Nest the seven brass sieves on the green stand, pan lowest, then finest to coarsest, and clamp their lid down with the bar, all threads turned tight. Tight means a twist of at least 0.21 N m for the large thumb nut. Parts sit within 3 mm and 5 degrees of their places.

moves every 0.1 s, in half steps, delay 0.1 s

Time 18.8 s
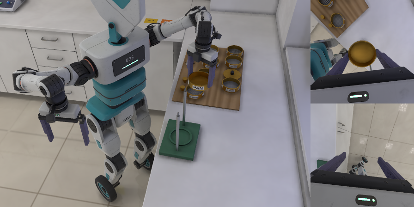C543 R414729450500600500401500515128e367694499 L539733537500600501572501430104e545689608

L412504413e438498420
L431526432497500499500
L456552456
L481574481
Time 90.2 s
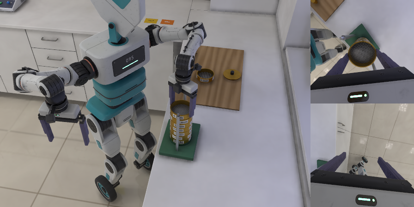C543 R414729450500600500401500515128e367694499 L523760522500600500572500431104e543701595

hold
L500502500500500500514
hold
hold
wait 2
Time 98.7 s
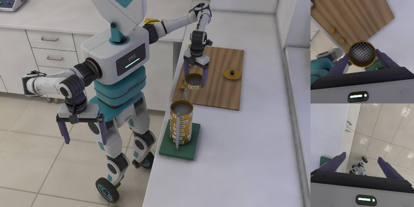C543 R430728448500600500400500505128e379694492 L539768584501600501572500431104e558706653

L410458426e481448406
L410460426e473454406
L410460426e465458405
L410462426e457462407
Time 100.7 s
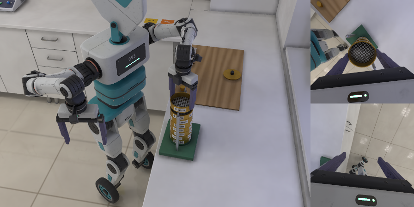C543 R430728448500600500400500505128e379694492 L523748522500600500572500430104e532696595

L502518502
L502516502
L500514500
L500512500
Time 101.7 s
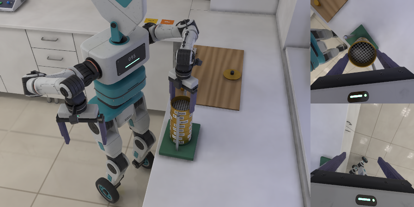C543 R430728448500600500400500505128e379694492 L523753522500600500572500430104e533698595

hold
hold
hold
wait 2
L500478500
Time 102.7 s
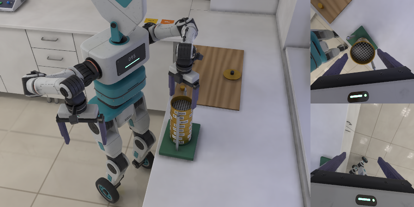C543 R430729448500600500400500505128e379694492 L525742526500600500572500430118e533692600

L567488598500500500500e565490598
L571510607e568506606
L571520607500504502491e562516605
L568532604502510502500e553526603
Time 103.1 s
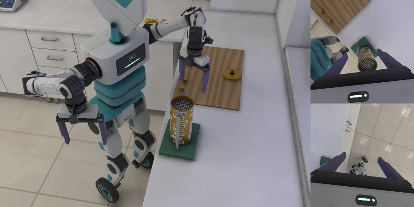C543 R430728448500600500400500505128e379694492 L540740547500600499572499430118e548693623

L568542602502514500484e545534601
L567550600502516500500e536540599
L567554598502516500493e527542596
L564554596502516500500e519544594
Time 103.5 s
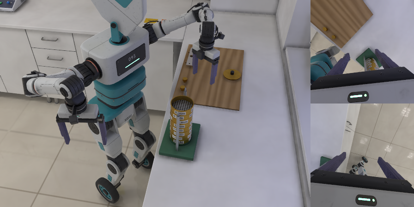C543 R430728448500600500400500505128e379694492 L555749569500600499564499423095e556701646

L564552596502516502493e510546592
L565554598502516502500e503546587
L565554598502514500493e496546585
L564552596502514498500e489544580
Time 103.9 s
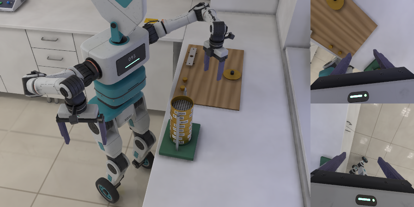C543 R430728448500600500400500505128e379694492 L571763594500600499552500415081e557712666

L564554596502516500493e484542575
L564552596500516500500e480538568
L564552596500516500493e477534562
L564554596502516500500
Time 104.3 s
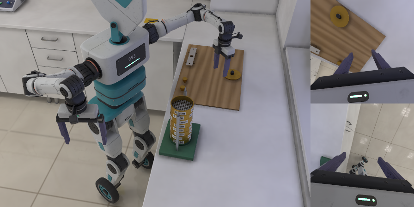C543 R430729448500600500400500505128e379694492 L584773613499600499543500410067e553721682

L566554596502516498493
L566552596502516498500
L565552598502516498492
L562556595500516498500
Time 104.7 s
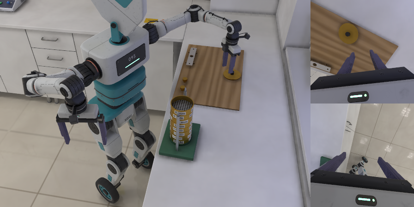C543 R430728448500600500400500505128e379694492 L600787637499600500530500405052e548727690

L558558586500516498500
L540552559
L521542528
L508524508
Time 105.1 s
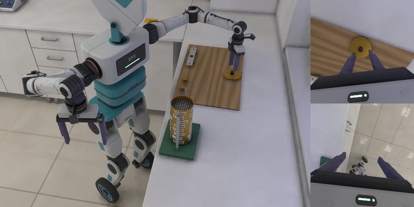C543 R430728448500600500400500505128e379694492 L609798651500600499523500403052e547730693

L502508500502502500500
hold
hold
L500498500
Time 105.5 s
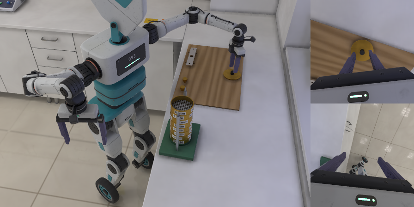C543 R430729448500600500400500505128e379694492 L610800651500600500522500403052e547730692

hold
L500508500
L498524498
L498534500
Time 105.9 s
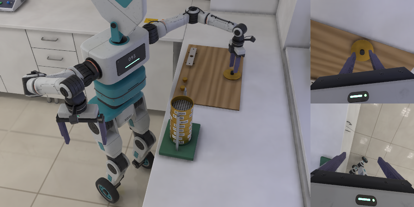C543 R430728448500600500400500505128e379694492 L610801651500600500522500403052e547730692

L498536500
L498528500
hold
hold
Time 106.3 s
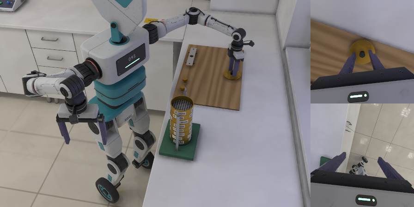C543 R430728448500600500400500505128e379694492 L609808651500600500522501403052e547731692

L500498500500500498460
hold
hold
hold
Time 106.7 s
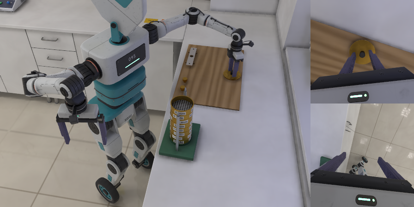C543 R430728448500600500400500505128e379694492 L609807651500600500522500403037e547731693

hold
hold
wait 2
L500480500
L498454498
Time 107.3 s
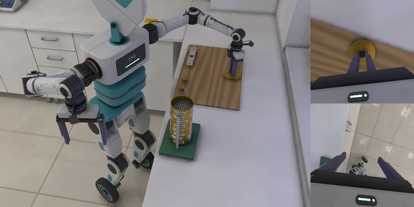C543 R430728448500600500400500505128e379694492 L609806651501600500522500403021e547731693

L485424487e497486503
L469406472500500502500e495480503
L444416451
L423438431
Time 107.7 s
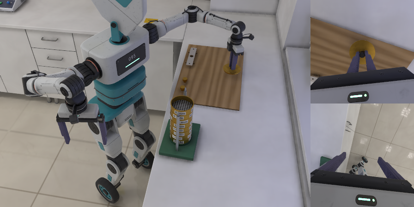C543 R430728448500600500400500505128e379694492 L602788645501600500522500403021e546728694

L413450423
L411452421
L411452421498502502500
L411454419
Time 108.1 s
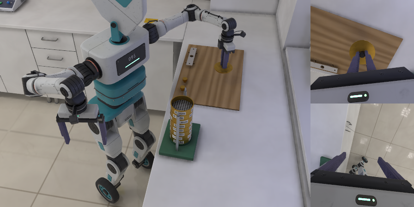C543 R430728448500600500400500505128e379694492 L583777628501600500522500402021e547726692

L411454419e521470465
L411452419e523462456
L411452421e525460445
L411454419e523452438
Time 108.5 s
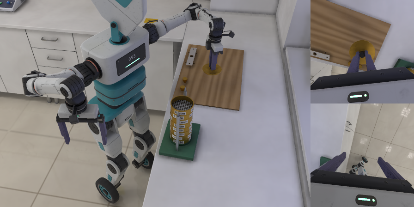C543 R430728448500600500400500505128e379694492 L563767610501600500521500402021e552718682

L411454419
L411454419
L411454419498502502500
L411454419e503442409
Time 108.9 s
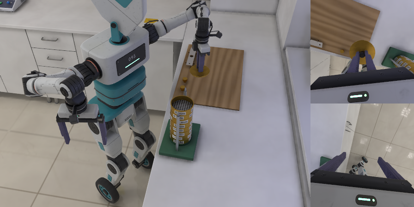C543 R430728448500600500400500505128e379694492 L544756593501600500521500402021e556707665

L411452419e493440403
L411452419e485442403
L411454419e475444403
L412454419498502500500e466448401
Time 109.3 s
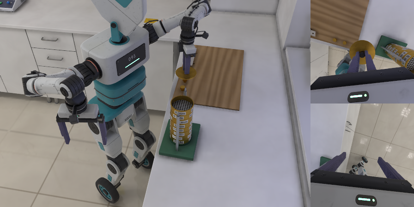C543 R430728448500600500400500505128e379694492 L527747578500600500521500402021e552694643

L417454414e458454401
L428456407e449462401
L458464395e449476401
L491474385e450492403
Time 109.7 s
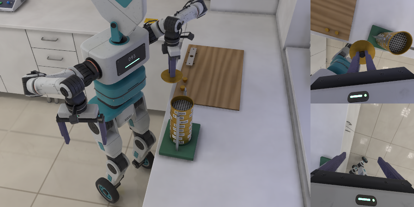C543 R430729448500600500400500505128e379694492 L510737558501600500520500402021e541685621

L527486383e456508411
L553496386498500500500e459520417
L563508394e458526419
L559518407e457530426
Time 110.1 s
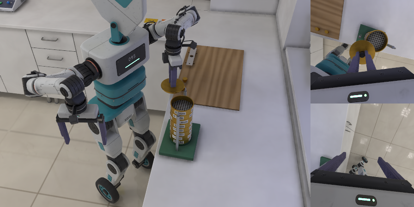C543 R430728448500600500400500505128e379694492 L516735533499600501520501402021e531689601

L540530442e478528456
L520538477
L511526495
hold
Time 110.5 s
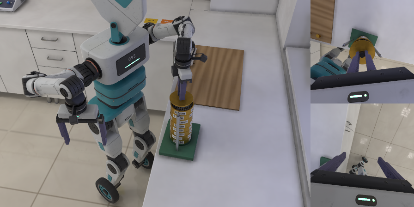C543 R430729448500600500400500505128e379694492 L523741522500600500520500402021e529694595

L502500500
hold
L500500500
L500508500
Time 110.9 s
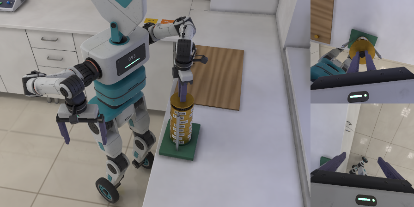C543 R430729448500600500400500505128e379694492 L523742522500600500520500402021e529694595

L500514498
L500516498
L500516500
L500514502
